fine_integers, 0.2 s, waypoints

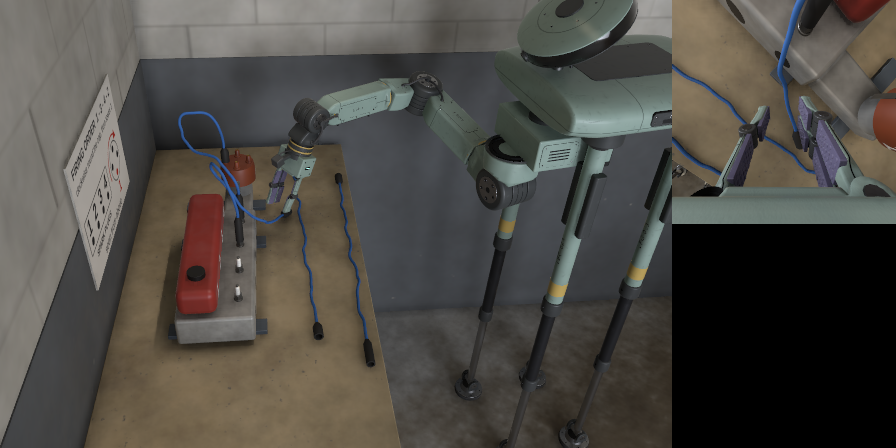R 755 -196 107, 35 7 -93, 53 -83 14, 37. Base. Camera 1009 1198 1091, -22 -77 -60, -96 27 2
75453,-19590,10655,29170,8909,5671,3658,0,0,0

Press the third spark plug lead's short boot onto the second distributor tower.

74187,-22318,9955,29167,10483,3728,3658,-7,-3,1
